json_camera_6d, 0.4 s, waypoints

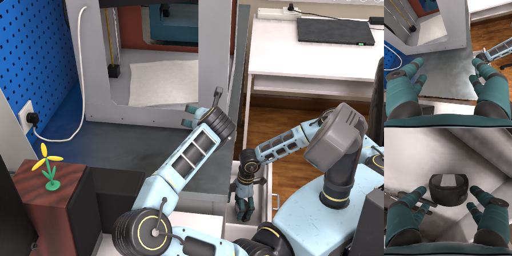R 170 292 1695, -12 82 57, 36 57 -74, 79, tips 19 -47 131, 19 48 131, -19 46 131, -19 -46 131. L 35 -20 1262, -9 -6 99, 96 26 11, 87, tips 19 51 131, 19 -52 131, -19 -52 131, -19 52 131. Camera 1773, -1 -81 -59
{"right": {"position": [0.170, 0.292, 1.695], "rotation": [0.923, -0.117, 0.367, 0.365, 0.567, -0.738], "gripper": 0.079, "thumb": [0.019, -0.047, 0.131], "index": [0.019, 0.048, 0.131], "middle": [-0.019, 0.046, 0.131], "ring": [-0.019, -0.046, 0.131]}, "left": {"position": [0.035, -0.020, 1.262], "rotation": [0.269, -0.963, -0.034, 0.959, 0.264, 0.105], "gripper": 0.087, "thumb": [0.019, 0.051, 0.131], "index": [0.019, -0.052, 0.131], "middle": [-0.019, -0.052, 0.131], "ring": [-0.019, 0.052, 0.131]}}

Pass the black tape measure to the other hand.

{"right": {"position": [0.173, 0.263, 1.675], "rotation": [0.903, -0.154, 0.401, 0.413, 0.566, -0.714], "gripper": 0.078, "thumb": [0.019, -0.047, 0.131], "index": [0.019, 0.047, 0.131], "middle": [-0.019, 0.046, 0.131], "ring": [-0.019, -0.046, 0.131]}, "left": {"position": [0.035, -0.020, 1.263], "rotation": [0.269, -0.963, -0.033, 0.959, 0.264, 0.106], "gripper": 0.087, "thumb": [0.019, 0.052, 0.131], "index": [0.019, -0.052, 0.131], "middle": [-0.019, -0.052, 0.131], "ring": [-0.019, 0.052, 0.131]}}
